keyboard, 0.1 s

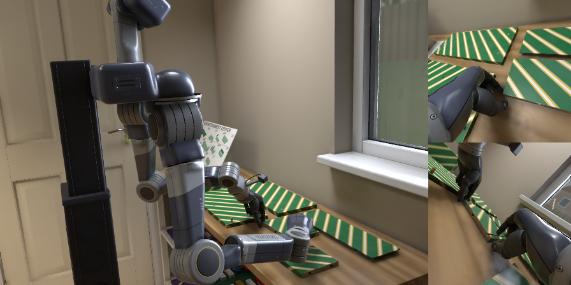R 232 546 1120, 24 74 63, 13 -67 73, 8, tips 15 30 124, 15 64 125, 6 44 74, -10 40 66, -21 39 60. L 136 555 1272, 22 96 -15, -42 -5 -91, 10, tips 15 -29 124, 16 -64 125, 7 -44 74, -10 -41 66, -21 -39 60. Base. Camera 1330, -1 20 98, 100 6 0

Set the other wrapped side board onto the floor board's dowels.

R> a1 w2 L> d1 s2
